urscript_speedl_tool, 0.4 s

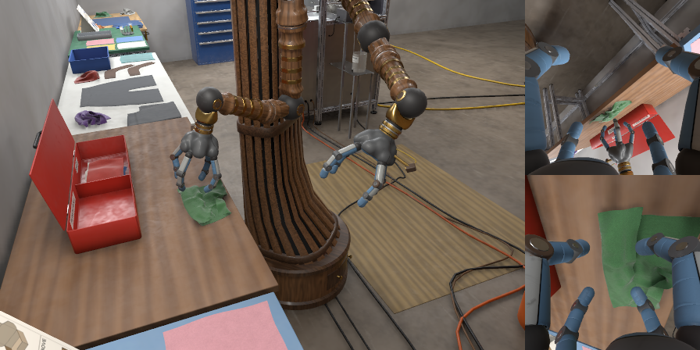R -257 671 1114, -29 95 -10, 87 22 -43, 95, tips 0 -57 179, 57 0 179, 0 57 179, -58 0 179. L 228 608 964, -57 81 -15, 28 2 -96, 160, tips 0 89 179, 90 0 179, 0 -90 179, -90 0 179. Base. Camera 1599, -2 51 86, 100 3 0

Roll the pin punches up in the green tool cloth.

speedl(in_tool([-0.003, -0.003, 0.006, 0.01, 0.00, 0.00]), a=5) # right
rq_move(131) # right
set_thumb([0.000, 0.000, 0.000]) # right
set_index([0.000, 0.000, 0.000]) # right
set_middle([0.000, 0.000, 0.000]) # right
set_ring([0.000, 0.000, 0.000]) # right
speedl(in_tool([0.000, 0.000, 0.000, 0.00, 0.00, 0.00]), a=5) # left
rq_move(47) # left
set_thumb([0.000, 0.000, 0.000]) # left
set_index([0.000, 0.000, 0.000]) # left
set_middle([0.000, 0.000, 0.000]) # left
set_ring([0.000, 0.000, 0.000]) # left
set_base([0.000, 0.000, 0.000])
